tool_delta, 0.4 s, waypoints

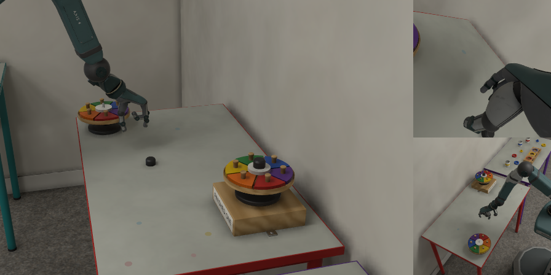R -225 665 1565, 0 100 0, 87 0 49, 37, tips 15 11 124, 15 82 125, 6 44 74. Base. Camera 761, 0 41 91, 100 0 0

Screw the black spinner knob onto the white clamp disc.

R403508543500499520501t500499500i500500500m500500500 B500500500
